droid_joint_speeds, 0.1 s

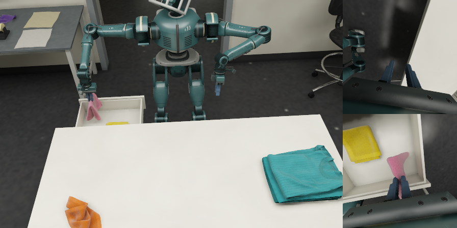R joints 87 100 -112 96 -92 66 -4, 283 -577 820, -1 0 -100, 0 -100 0, 8. L joints 104 63 -111 130 -104 69 -22, 397 220 931, 26 -8 -96, 97 0 26, 31. Torso joints 383. Base. Camera 1894 -44 2281, -70 -1 -71, 3 100 -4

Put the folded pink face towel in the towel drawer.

[-0.16, -0.13, -0.17, 0.01, -0.02, -0.32, 0.14, 0.95, 0.00, 0.00, 0.00, 0.00, 0.00, 0.00, 0.00, 0.72, 0.000, 0.000, 0.000, 0.00]
